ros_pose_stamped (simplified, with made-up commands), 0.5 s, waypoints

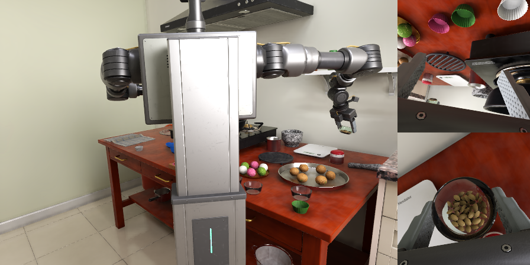R 384 -796 161, 22 -45 -86, -94 -35 -6, 69. L 477 -55 179, -1 -64 -77, 100 -2 0, 92. Base. Camera -813 74 451, 97 -8 -21, -9 -100 -4
right_pose: {position: {x: 0.3842, y: -0.7959, z: 0.1609}, orientation: {x: 0.788, y: -0.558, z: 0.229, w: 0.125}}
right_gripper: {position: 0.0694}
left_pose: {position: {x: 0.4773, y: -0.0548, z: 0.1789}, orientation: {x: 0.671, y: 0.658, z: -0.242, w: 0.241}}
left_gripper: {position: 0.0916}
base: {forward: 0.0000, left: 0.0000, turn_left: 0.000}

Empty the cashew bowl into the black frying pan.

right_pose: {position: {x: 0.4031, y: -0.7573, z: 0.1842}, orientation: {x: 0.773, y: -0.594, z: 0.193, w: 0.108}}
right_gripper: {position: 0.0650}
left_pose: {position: {x: 0.4773, y: -0.0544, z: 0.1789}, orientation: {x: 0.671, y: 0.658, z: -0.242, w: 0.241}}
